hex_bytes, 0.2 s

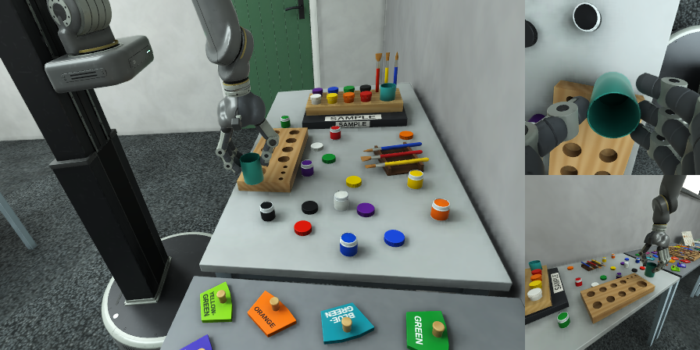R -89 409 734, 0 100 0, -99 0 10, 47, tips 0 -35 176, 30 32 178, 0 35 178, -30 32 178. Base. Camera 530, -8 53 84, 99 14 0

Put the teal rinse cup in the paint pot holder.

5DF81A8298037F9741CA580080080080080080080081680C800800800800800800
